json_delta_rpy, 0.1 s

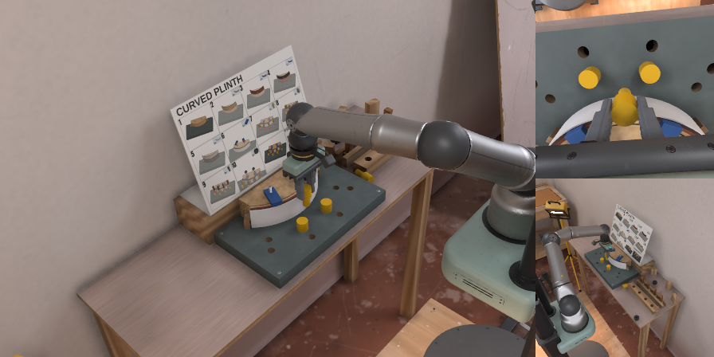R 464 322 975, 0 0 -100, 0 100 0, 28. Base. Camera -337 1166 1958, 58 -52 -63, -71 -70 -7

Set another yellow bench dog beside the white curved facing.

{"arm": {"position": {"x": 4.1, "y": 26.2, "z": -1.7}, "grip": 0.00}}
